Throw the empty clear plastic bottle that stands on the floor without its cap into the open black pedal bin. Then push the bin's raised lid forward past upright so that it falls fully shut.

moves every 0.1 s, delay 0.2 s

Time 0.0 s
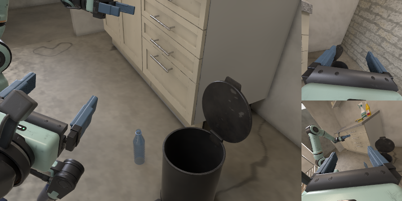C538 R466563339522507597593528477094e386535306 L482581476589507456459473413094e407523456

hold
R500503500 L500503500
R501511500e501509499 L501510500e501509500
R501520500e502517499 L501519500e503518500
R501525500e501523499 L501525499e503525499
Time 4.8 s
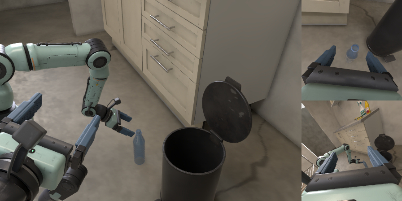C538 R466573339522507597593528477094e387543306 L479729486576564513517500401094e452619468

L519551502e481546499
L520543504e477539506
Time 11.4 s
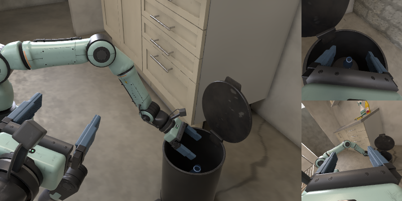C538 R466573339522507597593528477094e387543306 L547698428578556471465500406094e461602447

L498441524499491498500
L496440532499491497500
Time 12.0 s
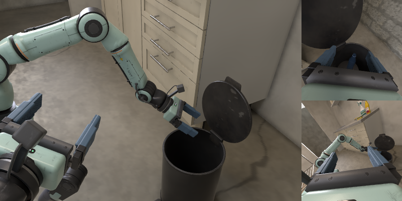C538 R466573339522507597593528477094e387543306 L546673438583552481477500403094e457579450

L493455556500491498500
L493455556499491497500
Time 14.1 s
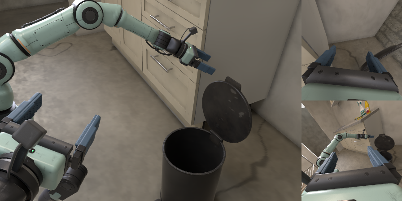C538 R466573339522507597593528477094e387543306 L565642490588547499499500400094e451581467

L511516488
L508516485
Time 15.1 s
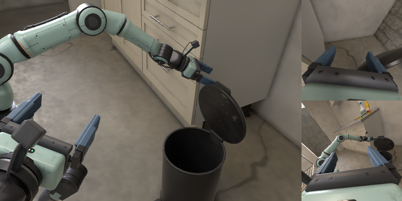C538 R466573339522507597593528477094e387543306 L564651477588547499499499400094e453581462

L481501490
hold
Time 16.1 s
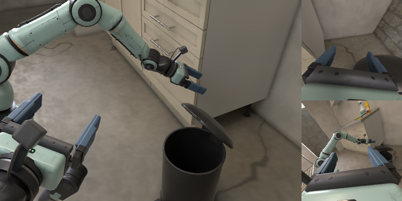C538 R466573339522507597593528477094e387543306 L554652471588547500500500400094e451571456

L460462499
L460464499
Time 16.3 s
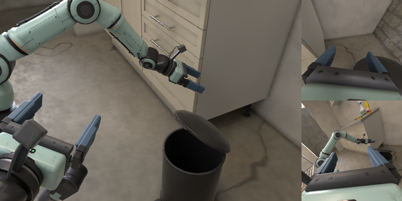C538 R466573339522507597593528477094e387543306 L551650471588547500500500400094e449568456

L465468499
L476479499
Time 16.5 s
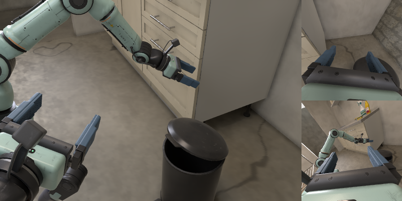C538 R466573339522507597593528477094e387543306 L544643471588547500500499400094e445560456

hold
hold
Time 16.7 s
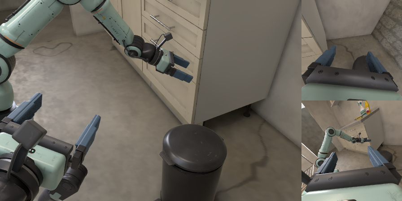C538 R466573339522507597593528477094e387543306 L538638472589546500500499400094e440554456

hold
L500500500
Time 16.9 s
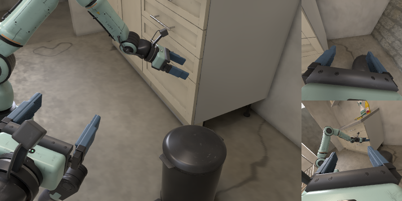C538 R466573339522507597593528477094e387543306 L535635471589546500500499400094e437551456

hold
hold
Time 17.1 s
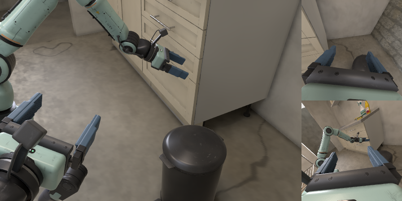C538 R466573339522507597593528477094e387543306 L535635471588547500500499400094e437551456

hold
hold
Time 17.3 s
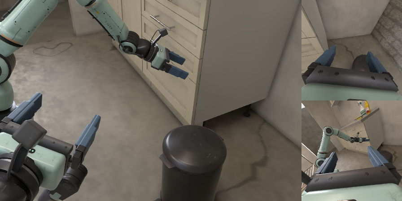C538 R466573339522507597593528477094e387543306 L535635471588547500500499400094e437551456

hold
hold
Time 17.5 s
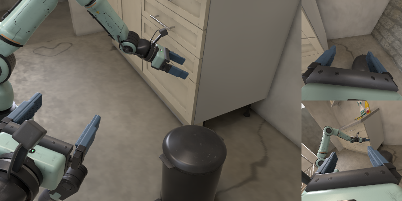C538 R466573339522507597593528477094e387543306 L535635471588547500500499400094e437551456

hold
hold
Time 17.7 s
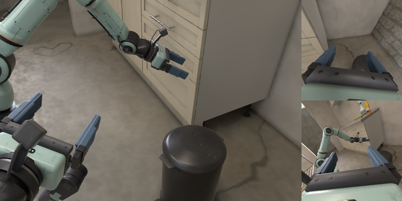C538 R466573339522507597593528477094e387543306 L535635471588547500500499400094e437551456

done
